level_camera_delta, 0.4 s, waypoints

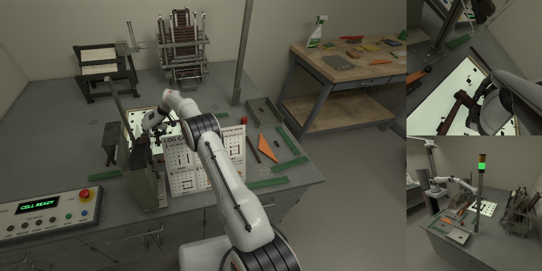R -268 814 751, 3 98 20, -97 8 -22, 3, tips 25 48 155, 26 80 156, 9 64 89, -15 61 79, -32 59 72. Base. Head -12 47. Camera 1641, 0 73 68, 100 0 0

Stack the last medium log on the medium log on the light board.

R500508500500500500498t501507497i501493497m500500500r500500500l501500500 B500500500 E501500
